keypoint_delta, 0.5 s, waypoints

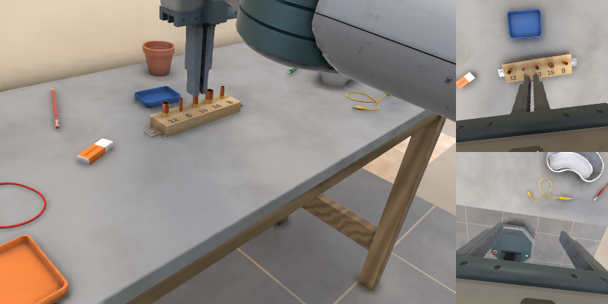R 383 123 720, 0 100 0, 73 0 68, 128. L -34 270 650, -2 100 3, 73 0 68, 7. Camera 1194, 4 52 85, 100 -8 0

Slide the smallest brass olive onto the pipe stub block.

R500500500 L472507506490501496501500506
